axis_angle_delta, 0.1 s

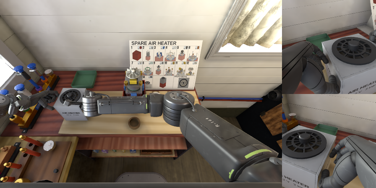R 457 284 926, 1 57 -82, 100 1 2, 18, tips 13 18 90, 14 60 92, 5 37 63, -8 34 55, -18 33 50. L 454 405 930, 3 -57 -82, -100 -2 -2, 18, tips 13 -18 90, 14 -60 92, 5 -36 63, -8 -34 56, -18 -33 50. Base. Head 0 53. Camera 128 4 1431, 60 0 -80, 0 -100 0

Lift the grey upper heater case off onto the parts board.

right position: -0.3 0.6 -0.6; rotation: 0.97 -0.16 -0.18 0.2; gripper: 2.3; thumb: 1.6 -0.3 0.2; index: 0.0 0.3 0.1; middle: 0.0 0.0 0.1; ring: 0.0 0.0 0.1; little: 0.0 0.0 0.0
left position: -0.2 -0.8 -0.9; rotation: -0.15 0.40 -0.90 0.5; gripper: 2.2; thumb: 1.1 0.4 0.3; index: 0.0 -0.1 0.1; middle: 0.0 0.0 0.1; ring: 0.0 -0.1 0.0; little: 0.0 0.0 0.0
base: 0.0 0.0 0.0
